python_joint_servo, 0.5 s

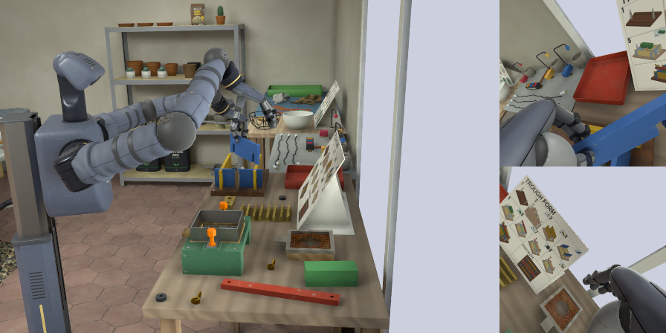R joints 114 35 -76 90 -100 96 -127, 571 -148 394, 0 0 -100, 100 0 0, 96, tips 15 -12 123, 21 106 124, 4 106 125, -13 107 122, -28 104 102. L joints 95 55 -80 93 60 -84 60, 631 337 232, 4 0 -100, -92 -40 -3, 7, tips 15 -36 124, 24 -57 126, 6 -58 125, -10 -43 56, -22 -42 51. Torso joints 673. Base. Camera 237 -1576 704, 21 93 -29, 97 -23 -2
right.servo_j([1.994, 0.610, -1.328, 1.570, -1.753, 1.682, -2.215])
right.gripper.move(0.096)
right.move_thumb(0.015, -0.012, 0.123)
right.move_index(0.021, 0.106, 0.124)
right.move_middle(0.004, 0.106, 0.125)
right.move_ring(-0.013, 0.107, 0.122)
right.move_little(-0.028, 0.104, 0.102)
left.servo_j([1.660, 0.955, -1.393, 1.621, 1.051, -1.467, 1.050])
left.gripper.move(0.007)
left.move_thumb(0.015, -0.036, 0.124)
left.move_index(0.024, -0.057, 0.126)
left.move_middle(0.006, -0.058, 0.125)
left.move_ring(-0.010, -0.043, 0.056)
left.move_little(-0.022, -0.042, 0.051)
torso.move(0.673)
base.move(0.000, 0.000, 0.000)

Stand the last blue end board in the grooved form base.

right.servo_j([1.987, 0.615, -1.330, 1.580, -1.757, 1.677, -2.209])
left.servo_j([1.617, 0.989, -1.393, 1.444, 0.941, -1.502, 1.200])
left.gripper.move(0.000)
left.move_thumb(0.018, -0.056, 0.116)
left.move_index(0.021, -0.045, 0.121)
left.move_middle(0.006, -0.050, 0.121)
left.move_little(-0.021, -0.042, 0.051)
torso.move(0.677)
